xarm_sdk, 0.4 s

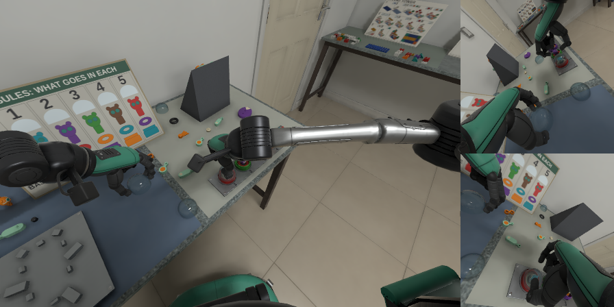R 425 -75 88, 0 0 -100, 96 27 1, 20, tips 17 23 107, 17 71 108, 7 43 74, -9 40 66, -21 39 60. L 419 139 95, 1 1 -100, -69 73 0, 48, tips 15 -15 124, 24 -78 126, 6 -77 125, -10 -42 59, -22 -41 53. Base. Head -14 42. Camera 136 -20 488, 63 -18 -76, -24 -97 3
right.set_servo_cartesian([425.2, -75.4, 88.3, 179.7, -0.1, 105.6])
right.set_gripper_position(173)
right.move_thumb(16.6, 22.8, 106.7)
right.move_index(16.8, 71.4, 108.0)
right.move_middle(6.5, 43.2, 74.1)
right.move_ring(-9.4, 40.0, 65.9)
right.move_little(-21.5, 39.3, 59.9)
left.set_servo_cartesian([418.6, 138.8, 94.7, -179.8, 0.7, -136.6])
left.set_gripper_position(421)
left.move_thumb(15.1, -14.8, 124.4)
left.move_index(23.9, -77.5, 125.6)
left.move_middle(6.3, -77.3, 125.2)
left.move_ring(-10.0, -41.6, 58.5)
left.move_little(-21.7, -41.0, 52.8)
base.move(0.0, 0.0, 0.0)
head.move(-14.0, 42.1)

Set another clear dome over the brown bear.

right.set_servo_cartesian([376.3, 8.9, 80.2, 180.0, -0.2, 108.9])
right.move_thumb(16.5, 22.4, 106.7)
right.move_index(16.8, 71.5, 108.0)
right.move_middle(6.5, 43.4, 73.5)
right.move_ring(-9.5, 39.2, 65.3)
right.move_little(-21.3, 38.9, 59.7)
left.set_servo_cartesian([458.9, 141.6, 94.5, -179.7, 0.6, -118.9])
left.set_gripper_position(293)
left.move_thumb(15.4, -21.1, 123.2)
left.move_index(23.1, -74.9, 124.9)
left.move_middle(6.3, -74.4, 124.7)
left.move_ring(-10.3, -41.4, 58.7)
left.move_little(-21.4, -41.0, 52.7)
base.move(-0.1, 0.1, 0.0)
